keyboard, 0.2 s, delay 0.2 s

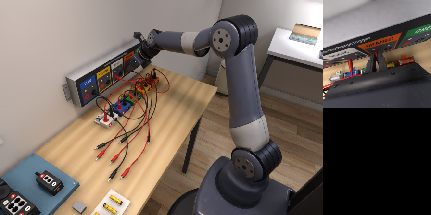R -111 504 845, -54 78 31, 49 -1 87, 10. Base. Camera 625, 4 66 75, 100 -7 0

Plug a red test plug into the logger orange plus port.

> z15
